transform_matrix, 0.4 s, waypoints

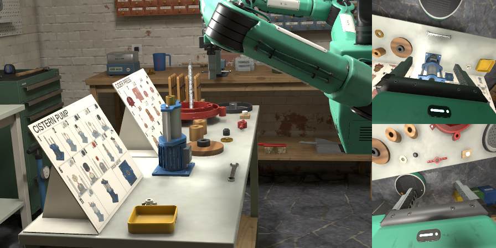R 431 -545 322, 0 0 -100, 0 -100 0, 110. L 501 6 313, 0 0 -100, 0 100 0, 110. Base. Camera 294 1576 521, 19 -96 -23, -98 -18 -4
right matrix: 1.000 0.000 -0.002 0.431 0.000 -1.000 0.001 -0.545 -0.002 -0.001 -1.000 0.322; gripper: 0.110
left matrix: -1.000 0.000 -0.002 0.501 0.000 1.000 0.001 0.006 0.002 0.001 -1.000 0.313; gripper: 0.110
base: 0.000 0.000 0.000

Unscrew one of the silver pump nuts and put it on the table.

right matrix: 1.000 0.000 -0.002 0.431 0.000 -1.000 0.001 -0.546 -0.002 -0.001 -1.000 0.321
left matrix: -1.000 0.000 -0.002 0.529 0.000 1.000 0.001 0.019 0.002 0.001 -1.000 0.308; gripper: 0.083
base: 0.000 0.000 -0.001
